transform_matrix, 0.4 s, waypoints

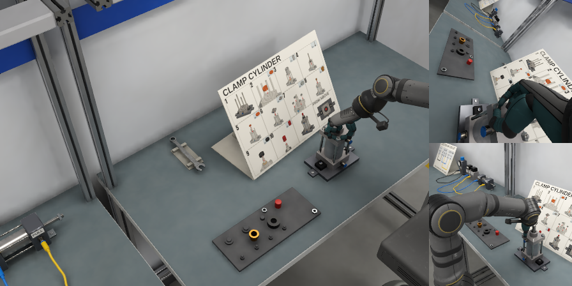R 433 108 138, 0 0 -100, 71 70 0, 3, tips 15 27 90, 15 48 92, 6 37 60. Base. Camera -191 990 1220, 56 -40 -72, -61 -79 -3
matrix: -0.700 0.714 -0.002 0.433 0.714 0.700 0.002 0.108 0.003 0.000 -1.000 0.138; gripper: 0.003; thumb: 0.015 0.027 0.090; index: 0.015 0.048 0.092; middle: 0.006 0.037 0.060
base: 0.000 0.000 0.000

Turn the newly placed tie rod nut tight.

matrix: -0.700 0.714 -0.002 0.433 0.714 0.700 0.001 0.109 0.002 0.000 -1.000 0.137; gripper: 0.008; thumb: 0.011 0.025 0.090; index: 0.020 0.052 0.092; middle: 0.006 0.037 0.059
